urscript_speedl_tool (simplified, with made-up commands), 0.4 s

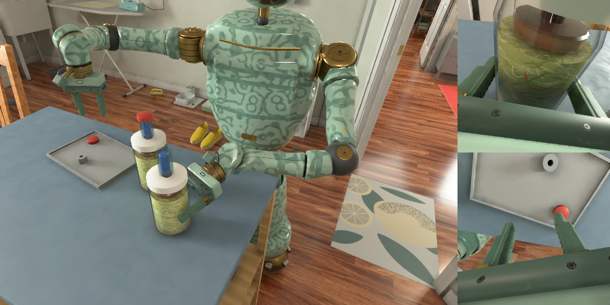R -417 433 794, 0 100 0, -100 0 -1, 54. L -129 528 493, -73 23 -64, -66 0 75, 93. Base. Camera 594, 2 59 81, 100 -3 0

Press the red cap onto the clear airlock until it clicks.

right: speedl(in_tool([-0.111, 0.106, 0.171, 0.00, -0.01, 0.11]), a=5)
right: rq_move(130)
left: speedl(in_tool([0.000, 0.000, 0.000, 0.00, 0.00, 0.00]), a=5)
left: rq_move(55)
set_base([0.000, 0.000, 0.000])
